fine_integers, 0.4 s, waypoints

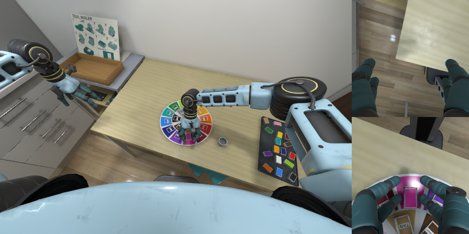R 351 -53 39, -42 -5 -90, -12 99 0, 31, tips 19 -24 131, 19 24 131, -19 23 131, -19 -23 131. L 439 444 195, 0 0 -100, 0 -100 0, 112, tips 19 66 131, 19 -66 131, -19 -66 131, -19 66 131. Base. Camera 122 5 610, 52 3 -85, 5 -100 0
35090,-5286,3863,1611,-26961,382,3096,1858,-2355,13093,1857,2361,13107,-1857,2304,13080,-1857,-2327,13100,43902,44422,19488,31409,-3,-32,11170,1857,6610,13105,1857,-6607,13105,-1857,-6607,13105,-1857,6613,13102,0,0,0

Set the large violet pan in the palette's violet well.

34705,-7764,7205,2719,-26882,638,3126,1858,-2399,13085,1857,2304,13095,-1857,2314,13003,-1857,-2335,13036,43906,44406,19492,31417,-4,-37,11170,1857,6610,13105,1857,-6607,13105,-1857,-6607,13105,-1857,6613,13102,2,-10,0
